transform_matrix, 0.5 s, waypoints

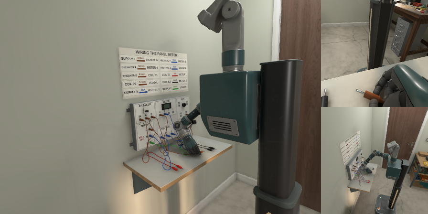R 383 -236 2, -31 -39 -87, -78 62 0, 0, tips 18 36 105, 19 57 107, 6 44 64, -9 41 58, -21 41 52. Base. Camera -235 580 474, 76 -63 -15, -64 -76 -6
matrix: -0.538 -0.783 -0.313 0.383 -0.678 0.622 -0.391 -0.236 0.501 0.002 -0.865 0.002; gripper: 0.000; thumb: 0.018 0.036 0.105; index: 0.019 0.057 0.107; middle: 0.006 0.044 0.064; ring: -0.009 0.041 0.058; little: -0.021 0.041 0.052
base: 0.000 0.000 0.000

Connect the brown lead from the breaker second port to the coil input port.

matrix: -0.508 -0.835 -0.212 0.364 -0.728 0.548 -0.412 -0.237 0.461 -0.055 -0.886 0.040; thumb: 0.020 0.046 0.101; index: 0.021 0.047 0.102; middle: 0.006 0.045 0.062; ring: -0.010 0.043 0.055; little: -0.021 0.042 0.050
